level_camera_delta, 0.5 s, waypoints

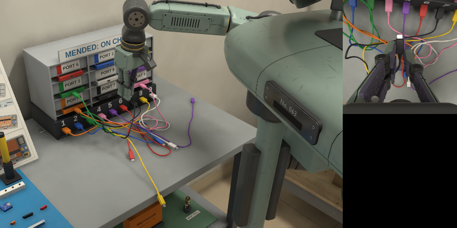R -115 591 1097, -13 99 10, 65 1 76, 12. Base. Camera 737, 1 52 85, 100 -2 0

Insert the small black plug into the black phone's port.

R463544545501514500488 B500500500
